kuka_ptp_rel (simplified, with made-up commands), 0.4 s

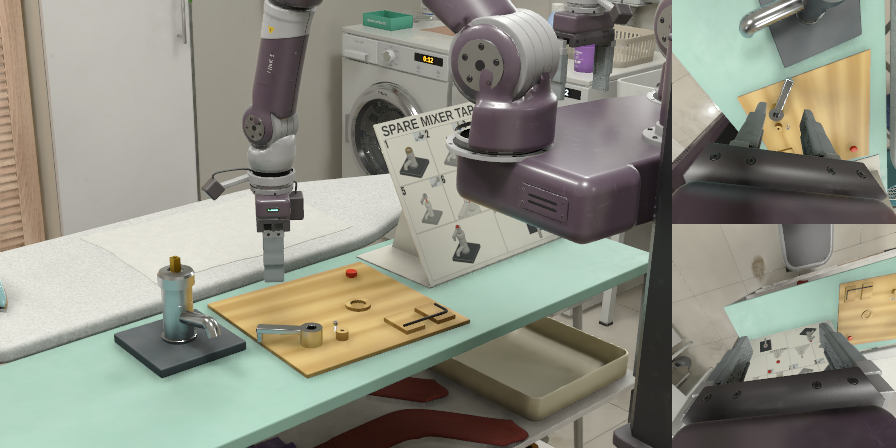R joints 9 -5 26 126 0 32 -9, 309 -229 1220, 0 0 -100, 0 100 0, 94. L joints 16 45 32 90 1 13 -138, 419 293 996, 0 0 -100, 86 -51 0, 49. Torso joints 939. Base. Camera -834 1079 1621, 76 -55 -35, -58 -81 0

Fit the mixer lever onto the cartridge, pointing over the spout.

R: PTP_REL {A1 -0.03, A2 -0.61, A3 0.93, A4 -0.52, A5 -0.01, A6 0.19, A7 0.04}
L: PTP_REL {A1 -5.30, A2 7.44, A3 0.74, A4 2.23, A5 -1.85, A6 -10.44, A7 -3.01}
